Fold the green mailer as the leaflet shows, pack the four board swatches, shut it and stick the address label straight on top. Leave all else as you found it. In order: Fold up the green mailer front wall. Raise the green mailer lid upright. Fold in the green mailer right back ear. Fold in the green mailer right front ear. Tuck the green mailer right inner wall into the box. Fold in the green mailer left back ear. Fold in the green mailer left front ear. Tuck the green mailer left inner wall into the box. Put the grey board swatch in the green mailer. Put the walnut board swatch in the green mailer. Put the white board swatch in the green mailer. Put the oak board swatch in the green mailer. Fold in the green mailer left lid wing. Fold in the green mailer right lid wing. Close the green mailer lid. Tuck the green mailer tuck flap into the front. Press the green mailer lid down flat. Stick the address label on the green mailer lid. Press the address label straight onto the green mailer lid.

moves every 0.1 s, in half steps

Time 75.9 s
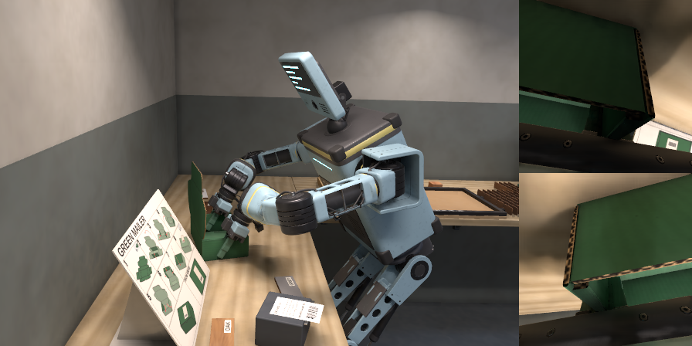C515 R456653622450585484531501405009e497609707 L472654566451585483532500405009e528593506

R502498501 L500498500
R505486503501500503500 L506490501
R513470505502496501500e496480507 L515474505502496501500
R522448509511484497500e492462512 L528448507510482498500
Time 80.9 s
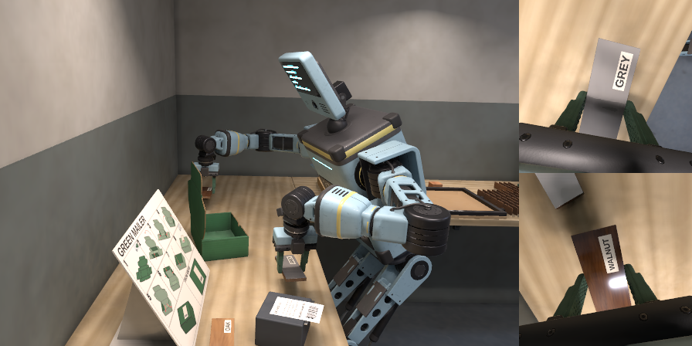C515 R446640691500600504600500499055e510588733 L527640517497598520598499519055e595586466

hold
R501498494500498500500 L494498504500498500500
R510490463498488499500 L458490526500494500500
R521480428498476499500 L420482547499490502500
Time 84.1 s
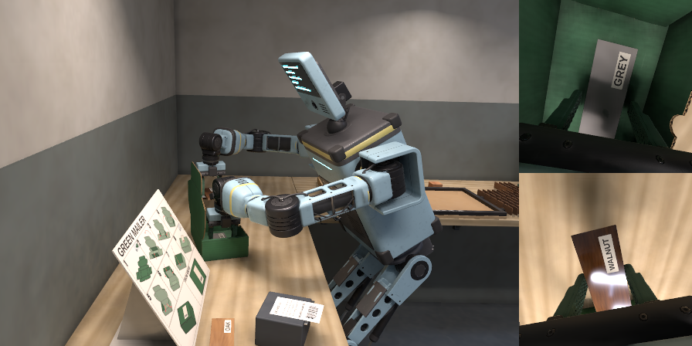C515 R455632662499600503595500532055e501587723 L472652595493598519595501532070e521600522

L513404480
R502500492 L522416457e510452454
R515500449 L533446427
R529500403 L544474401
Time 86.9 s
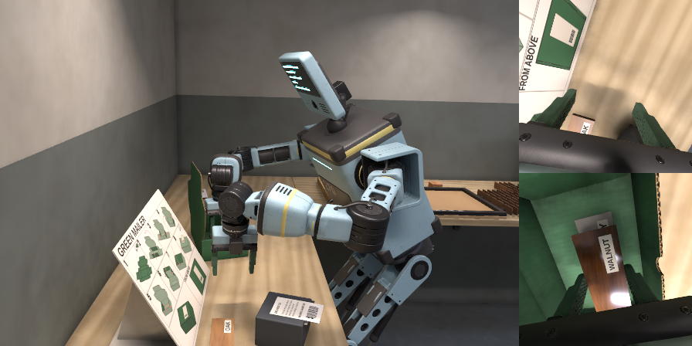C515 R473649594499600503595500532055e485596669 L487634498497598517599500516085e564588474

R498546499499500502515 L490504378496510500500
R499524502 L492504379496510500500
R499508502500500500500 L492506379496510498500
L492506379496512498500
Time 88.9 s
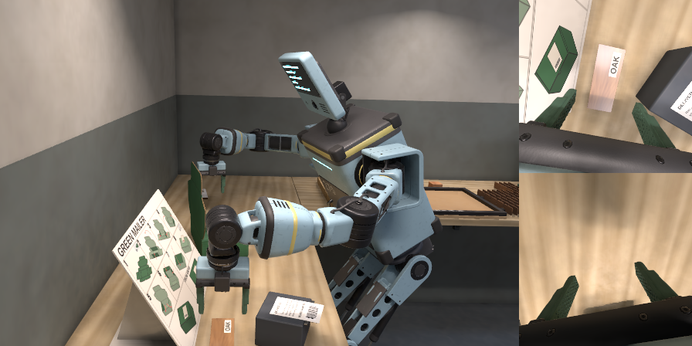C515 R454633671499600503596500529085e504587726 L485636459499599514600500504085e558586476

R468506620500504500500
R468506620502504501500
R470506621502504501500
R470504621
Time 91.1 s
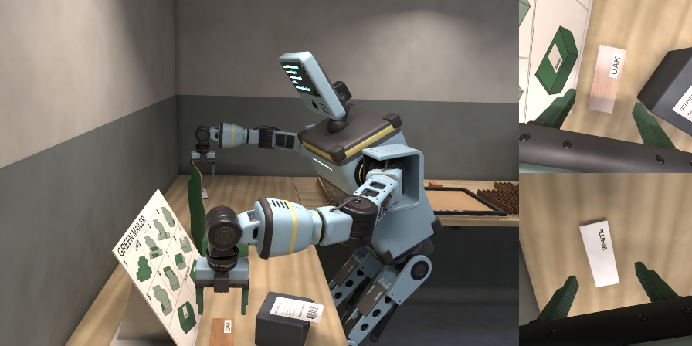C515 R436638738499600504597500523084e514585736 L485638459499599514600500505081e558587476

R485578503 L498580499498498499500
R487568503500502500500 L498570499
R494556504 L501556498500498500500
R499542502 L501542498
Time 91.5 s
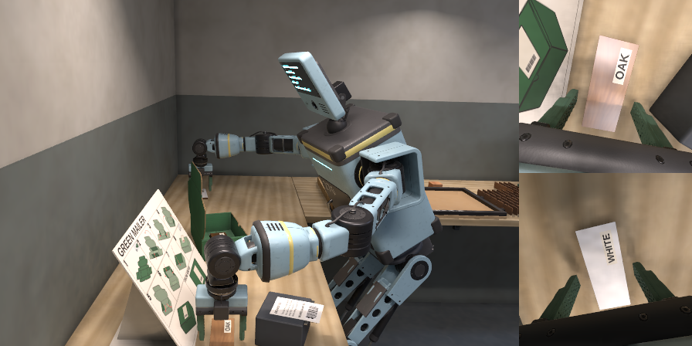C515 R434654738500600504598500521080e511591733 L485654459500599514600500506080e557593478

R500524500 L500524500
L499508502
hold
R500498500500500500460 L500502500500500500460
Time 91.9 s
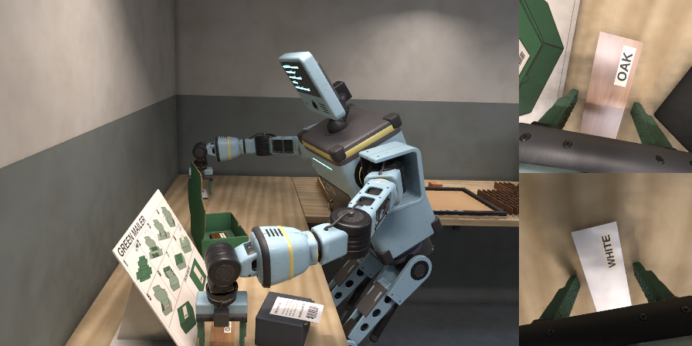C515 R434657738499600504598500521080e511592732 L485657459499599514600500506080e557594478

R500498500500500500460 L500502500500500500460
R500500500500500500460 L500502500500500500460
R500500500500500500460 L500502500500500500460
R498500499500500500490 L497502501500500500490
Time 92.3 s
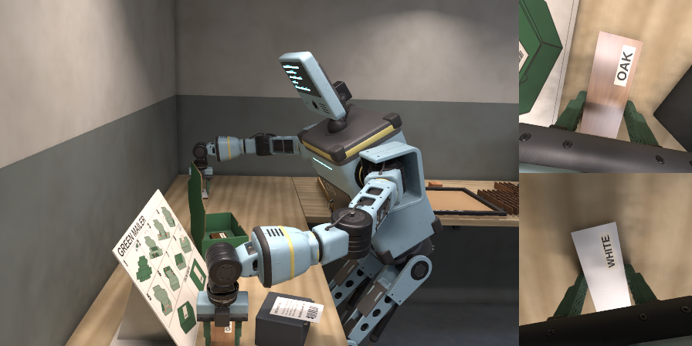C515 R434657738499600504598500521055e511592732 L485657459499599514600500506055e557594478

R498500499500500500490 L497502501500500500490
R500500500500500500490 L497502501500500500490
R500500500
hold
L500502500
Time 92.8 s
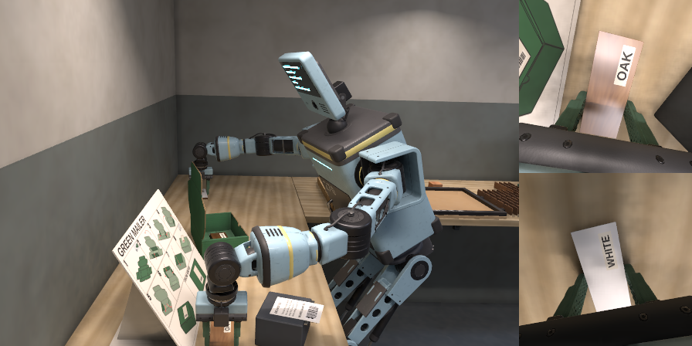C515 R434657738499600504598500521055e511592732 L484657459499599514600500506055e556594478

R500494500 L500496500
R500466500 L500468500
R500436500 L500434500
R502422501 L501418498
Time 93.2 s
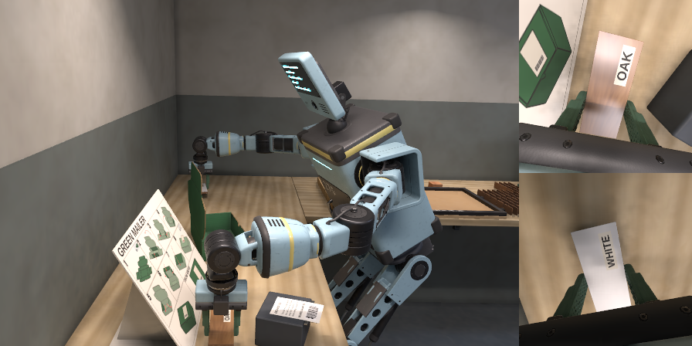C515 R434647738499600504598500521055e511590733 L484648459499599513600500506055e557591477

R502426501 L501424498
R499454497e499476502 L500454500
Re500488500
hold
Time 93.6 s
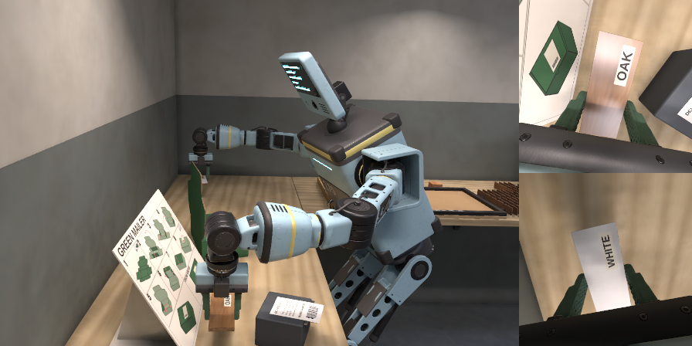C515 R434639738499600504598500521055e511586734 L484640459499599514600500506055e558587476

hold
R512496459500498500500 L508496542500496500500
R523492415 L515490586500492500500
R531488395500496500500 L520488607500490500500
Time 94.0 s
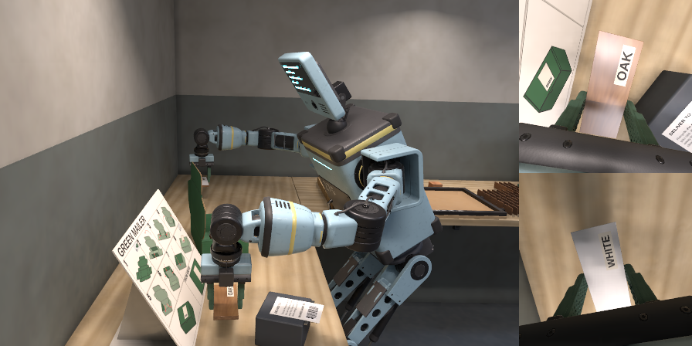C515 R437638726499600504597500523055e514586736 L486638471499599513599500510055e562588474

R532488388500496500500 L520488611502488501500
R532488384501496498500 L518490615502488501500
R533488382499494497500e486498488 L519490617503490499500
R533488382498494499500e480498483 L519488617503490499500
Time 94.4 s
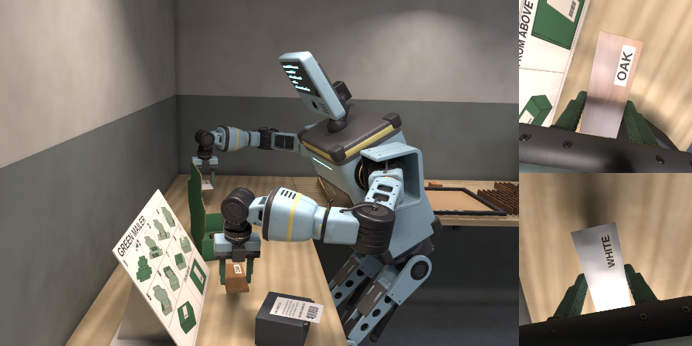C515 R444635701499600505596500526055e513586736 L490636496497599513598500519055e567588472

R533488382498496499500e475500478 L519486617503488499500
R533490382498496499500e468504470 L520488616501488498500
R532488384500496500500e463502463 L520488616500490500500
R532490384500496500500e459502457 L519488617502490501500e465496516
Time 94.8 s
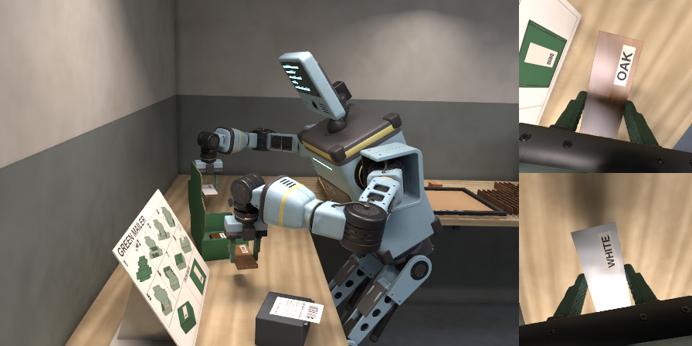C515 R452633675498600505596500529055e507586730 L495633522496599512596500527055e563589474

R532492384498494499500e455502448 L520490616502488501500
R534494385 L514492579
R534498385 L506496532
R534500385501500498500
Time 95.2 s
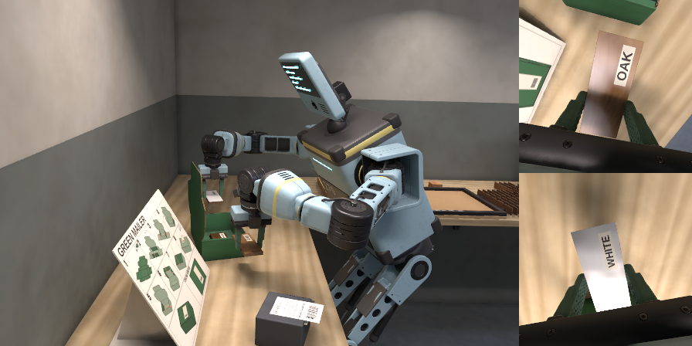C515 R459632650499600504595500531055e497588717 L497632535495599512595501531055e556588477

R533502387
R530502392500500500500 L498500499
R528502397e468502421
R527502399e472498418
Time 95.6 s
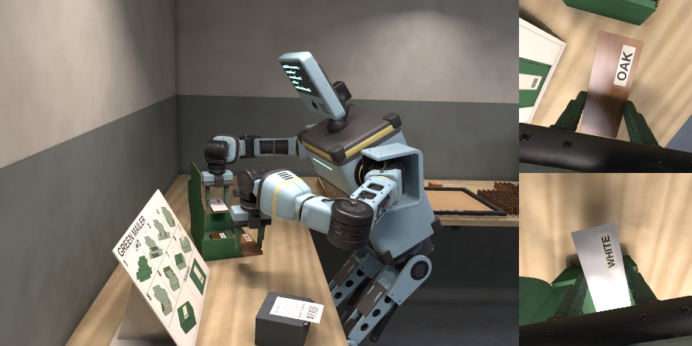C515 R466632626499600505595500531055e489589700 L497632535495599513595501531055e556588477

R525502398e477502414 L500500500500498500500
R524504400e481500414
R523504402
R522514408
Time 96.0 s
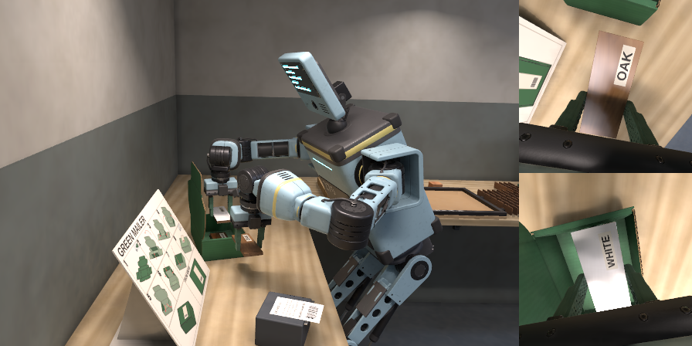C515 R471634604499600505595499531055e484589680 L497632535495599513595500532055e556588477

R519528415
R511552443
R501570476
R497568496
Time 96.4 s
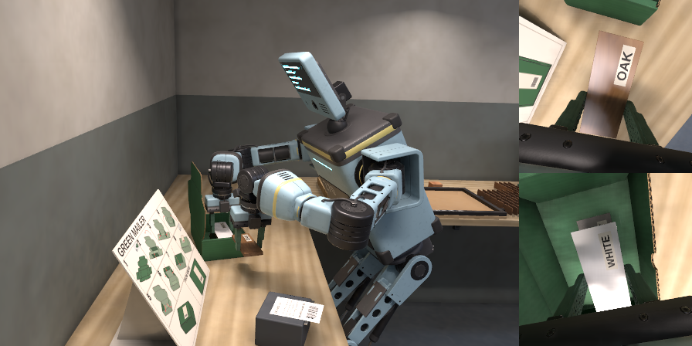C515 R473646594499600504595499531055e485595668 L497632535495599513595500532055e556588477

R497550501500500500515
R497528501
R500510500
hold
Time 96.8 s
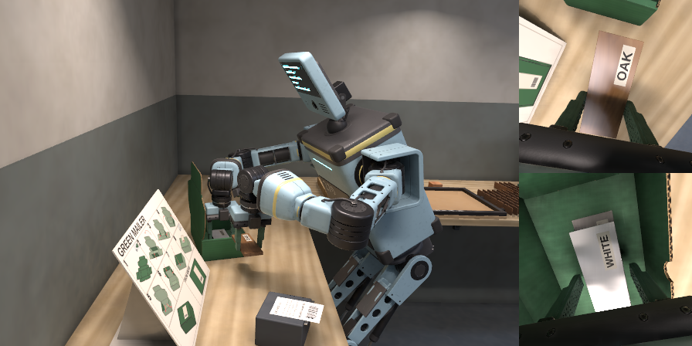C515 R473651594499600504595499531070e486599668 L497632535495599513595501532055e556588477

hold
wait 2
R501468503
R503426504e493458505
R496416529
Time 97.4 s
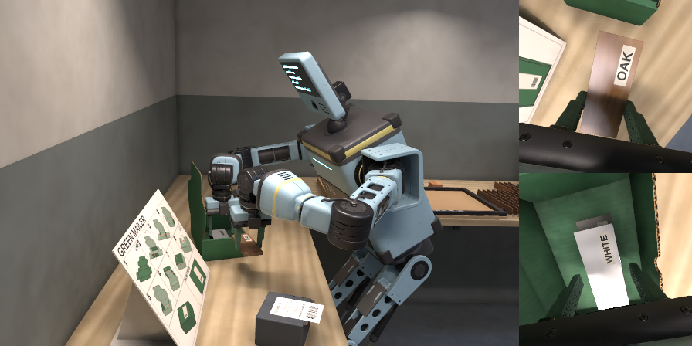C515 R473643595499600504595500531070e485594669 L497632535495599513595500532055e556588477

R487432565
R479460595 L486502536
R473482610500500500500 L471500584
R471494618 L461502608
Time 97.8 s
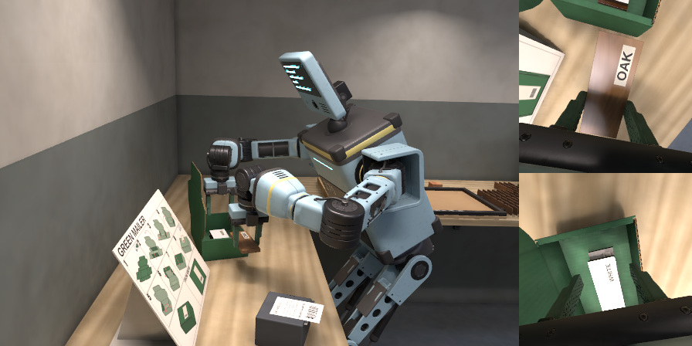C515 R469633613498600504595500531070e485590686 L494632544495599513595500532055e549589482

R471496618e524490602 L459502611
R470490615 L460502605
R468484612500500500460 L459502598
R464476589487500495500 L459502594
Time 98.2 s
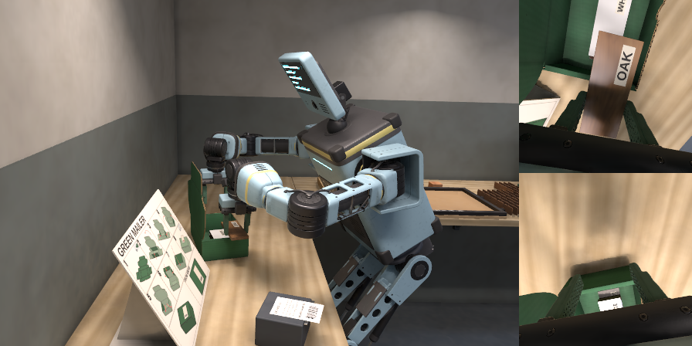C515 R462631639499600504595500531066e492588707 L485633567496599512595500532055e532590499

R458466560468500488500 L459504594
R453452535454500485500 L460508592
R452442520450500484500 L459514589
R453438509448500483500 L468536562e473506562
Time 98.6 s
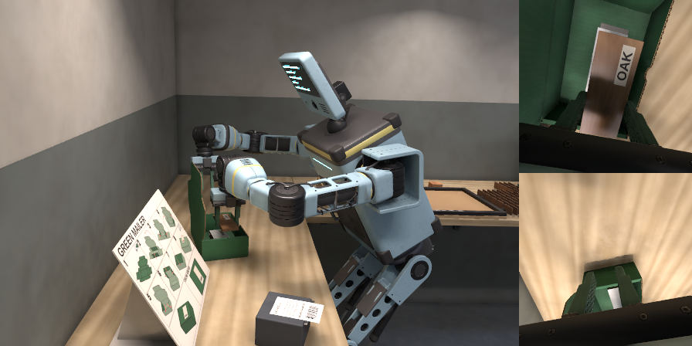C515 R452621648509596474595499531030e498588718 L476635587496599512595500532055e521590518

R453436499447500484505 L481562528
R455436479461500489500e483488476 L491564504
R457434456480500494500 L496550498502500501515
R462436438 L499528497
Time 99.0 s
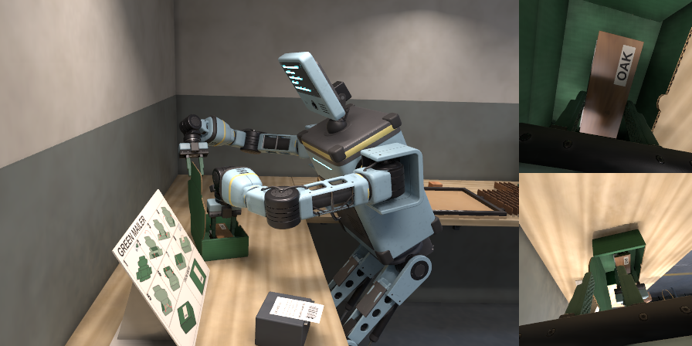C515 R442607644518583448595500532035e494585712 L473647591495599512595500532062e520595522

R467440427498502499500 L501512498
R479460444
R492484476 L500498500
L503466499
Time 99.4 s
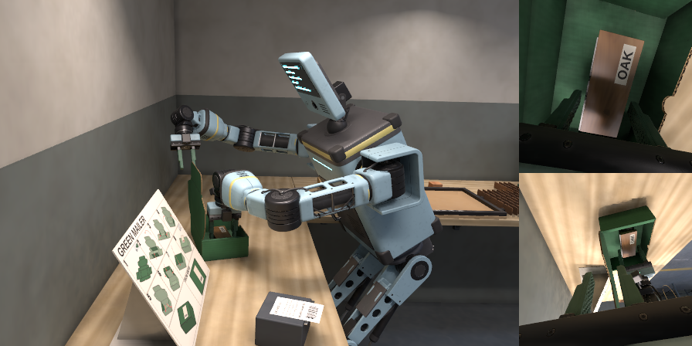C515 R437598633518583447595499531035e489580700 L473649591495599513595500532070e520596522

L507426495
L521422463
L537450422
L547474394
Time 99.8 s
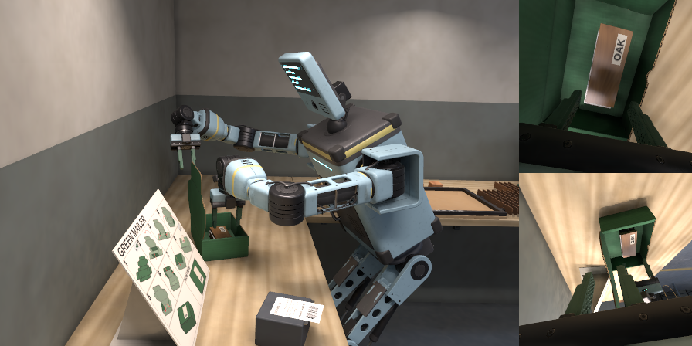C515 R437598634518583447595500531035e489580701 L477635583495599513595501532070e523590513

L551488387
L549490386
L543486385501502498460
L521468396514502503500
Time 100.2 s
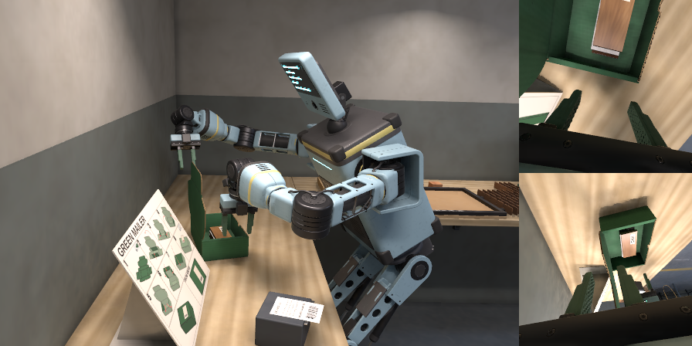C515 R437598633518583447595500531035e489580701 L488631558495599513595501532064e538589491

L494446414533500510500
L471428434546500515500
L457416447551500515500
L443416471541500512505
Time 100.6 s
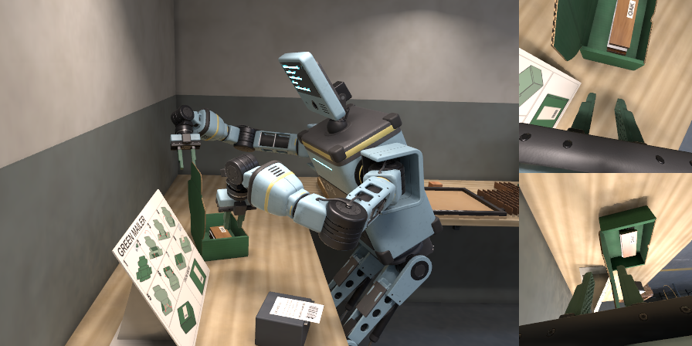C515 R437598633518583447595500531035e489580701 L483616542485589543595500532030e553589479

L434424498523500507500e468478519
L426430525509500505500
L427436541
L450460533
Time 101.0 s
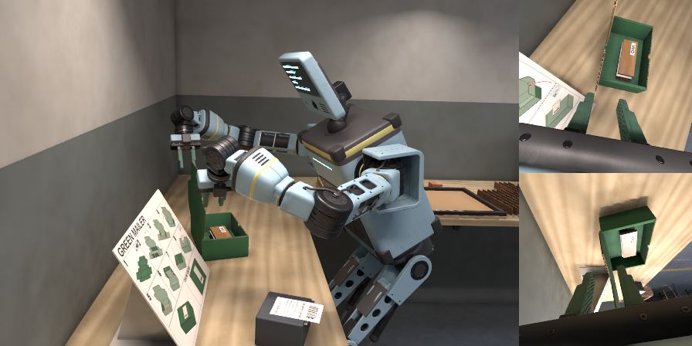C515 R437598633518583447595500531035e489580701 L468600546482583553595500531035e542583487

L479484514
hold
hold
hold
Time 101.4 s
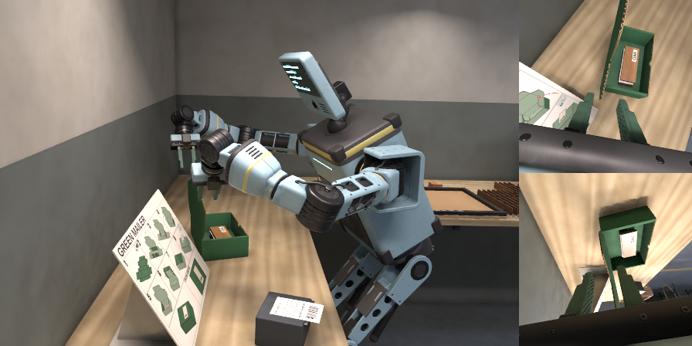C515 R437598633518583447595500531035e489580701 L465598547482583553595500532035e540582489

hold
R504530484500500500495 L487526516500502500495
R508556466501500503500 L476550530
R508564462 L477558536
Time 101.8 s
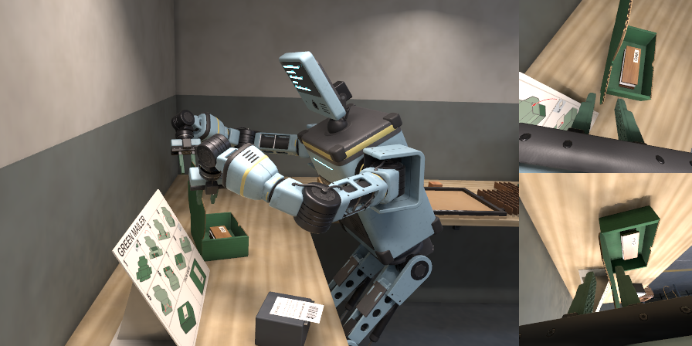C515 R438604630517583447595500531030e489584700 L463604551483583553595500531030e538584492

R508556466 L484554532
R510554467e502526496 L488550532502500501500
R509548469500500500470e502518496 L490546529502500501470
R506530480 L494528520
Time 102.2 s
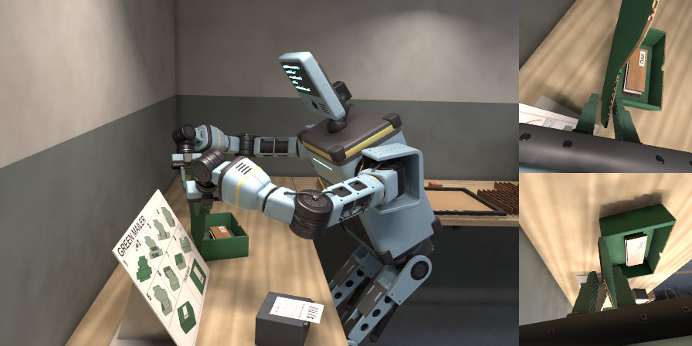C515 R440616622517583447595501531016e489589699 L459615558483583553595500531016e535590495

hold
L500500500
R501500498
hold
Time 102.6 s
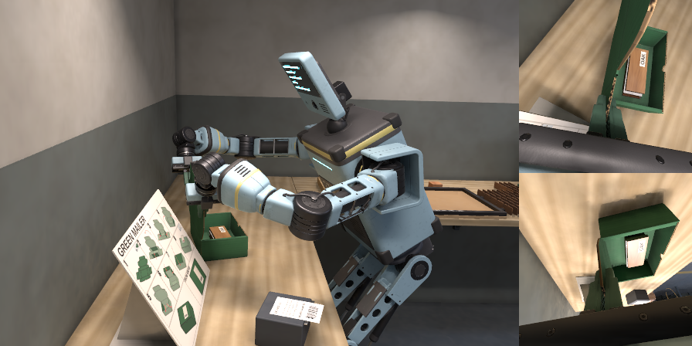C515 R440617622517583447595501531002e489590699 L459616559483583553595500531002e535590495

R503500499500506500500 L500500500500496500500
R507500499500528500500 L505500503500472500500
R511500501500552500500 L509500505500448500500
R513500500500562500500 L512500508500438500500
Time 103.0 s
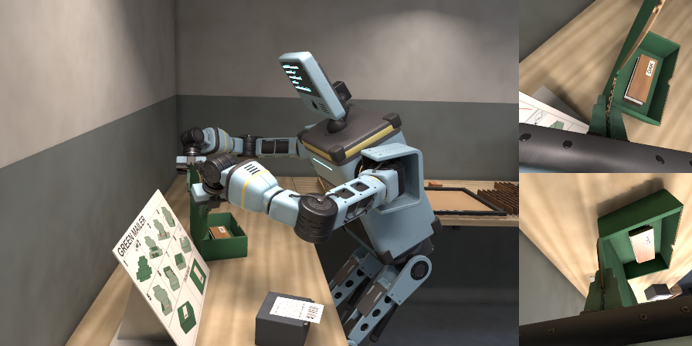C515 R442617622502583444600501505002e491591706 L461616559469583547584501554002e538590492

R513502500498566499500 L511500510500434500500
R513502497500566500500 L510500512500434500500
R512502495501566498500e510488521 L507500513501436498500
R510502494501564498500e503486508 L504500513501436498500
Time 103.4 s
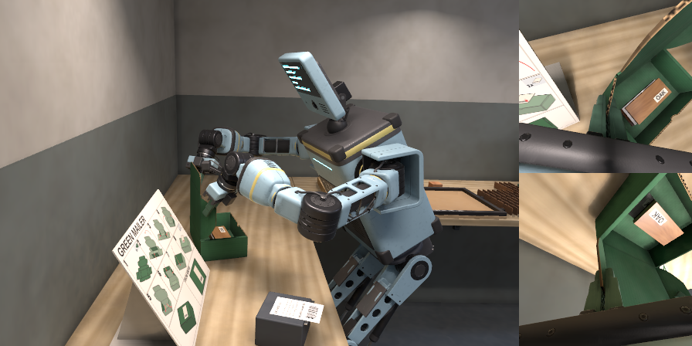C515 R445617621474582449590501456002e496590714 L463616561450582527547501588002e540589490

R510502494501564498500 L504500513501434498500
R511502492501564498500 L502500514501434498500
R509502491501564498500 L500500513501436498500e458486546
R506502488501564498500 L499500515501436498500e457484554
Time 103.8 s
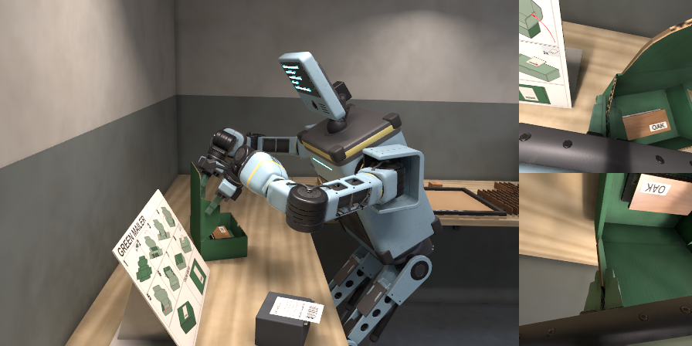C515 R447617619453582467558500419002e494589711 L463616564443582500499500600002e533586497

R506502488501564498500 L497502514501436498500e456490560
R505504487501566498500 L495502513501436498500
R504502488501556498500 L496502512501444498500e463482560
R500502496501510498500 L498502504501488498500e493472510
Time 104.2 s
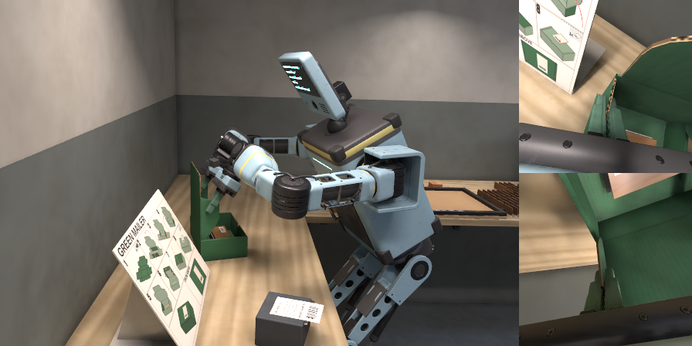C515 R448617617444582489519500402002e488588699 L463616566448582476458500591002e524583510

R497504505501464498500 L502502496501536498500
R495504509501444498500 L502502492500556500500
R494504508501440498500 L503502490500558500500e541518442
R494504508501440498500 L501502489500560500500e540520448
